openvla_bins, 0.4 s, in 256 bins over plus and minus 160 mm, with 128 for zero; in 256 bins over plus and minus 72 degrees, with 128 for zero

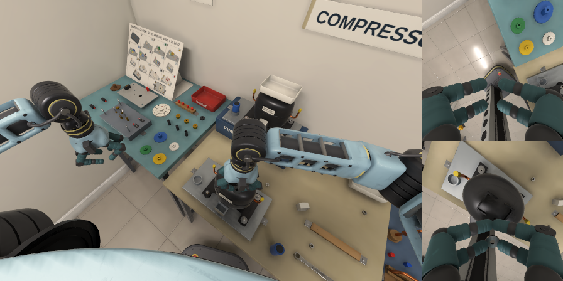R 75 132 511, 1 60 80, 100 3 -3, 0, tips 19 -7 108, 19 7 108, -19 14 109, -19 -15 109. L -317 52 527, 0 60 80, 90 -35 27, 14, tips 19 15 109, 19 -15 109, -19 -15 109, -19 15 109. Base. Camera 1492, 0 -59 -80

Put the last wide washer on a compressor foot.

78 118 135 128 83 66 0 128 128 128 128 128 128 128 128 128 128 128 128 128 128 128 128 128 128 32 128 128 128 128 128 128 128 128 128 128 128 128 128 128 128
